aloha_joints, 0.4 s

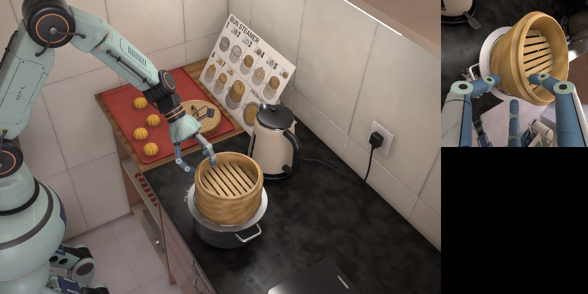R joints 6 21 116 111 -39 2, 468 -200 188, 20 -62 -76, -69 -64 34, 56, tips 0 -36 146, 31 18 147, -31 17 146. Torso joints 281. Base. Camera 38 -1018 1159, 36 61 -70, 86 -51 0
[0.100, 0.368, 2.024, 1.943, -0.689, 0.035, 0.39, 0.000, -0.036, 0.146, 0.031, 0.018, 0.147, -0.031, 0.017, 0.146, 0.281, 0.000, 0.000, 0.000]

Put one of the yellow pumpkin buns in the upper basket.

[-0.010, 0.269, 2.081, 1.946, -0.727, 0.034, 0.46, 0.000, -0.041, 0.146, 0.035, 0.020, 0.147, -0.035, 0.020, 0.147, 0.281, 0.000, 0.000, 0.000]
